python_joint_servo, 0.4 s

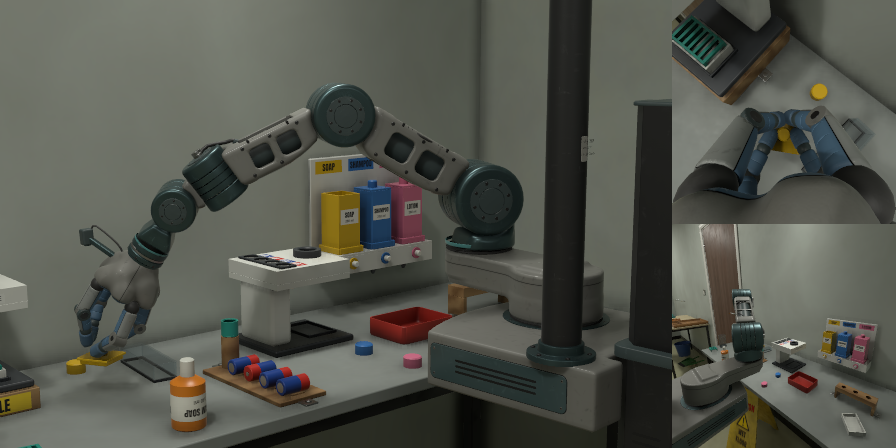R joints 8 -65 51 74 13 22 148, 618 457 81, 46 32 -83, -7 -92 -39, 14, tips 0 -8 158, 12 0 159, 0 24 157, -25 0 157. Torso joints 567. Base. Camera -803 1274 528, 71 -68 -16, -69 -72 -1
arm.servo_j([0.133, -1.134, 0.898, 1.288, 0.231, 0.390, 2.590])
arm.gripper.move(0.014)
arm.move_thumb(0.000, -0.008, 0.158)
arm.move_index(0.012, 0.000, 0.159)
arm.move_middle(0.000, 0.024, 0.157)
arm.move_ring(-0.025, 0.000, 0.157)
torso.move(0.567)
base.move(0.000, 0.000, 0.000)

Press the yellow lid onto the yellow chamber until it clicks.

arm.servo_j([0.302, -1.215, 0.700, 1.407, 0.233, 0.468, 2.542])
arm.gripper.move(0.000)
arm.move_thumb(0.000, -0.005, 0.156)
arm.move_index(0.007, 0.000, 0.155)
arm.move_middle(0.000, 0.020, 0.155)
arm.move_ring(-0.021, 0.000, 0.155)
